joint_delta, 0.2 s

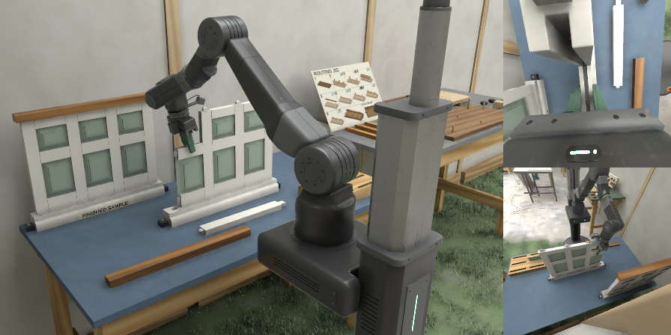R joints -8 59 58 -16 66 106, 713 -25 259, 1 -26 -97, -100 0 -1, 19. Torso joints 519. Base. Camera -674 817 821, 73 -58 -37, -63 -78 0

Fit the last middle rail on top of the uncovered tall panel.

R500505499500502500516 B500500500
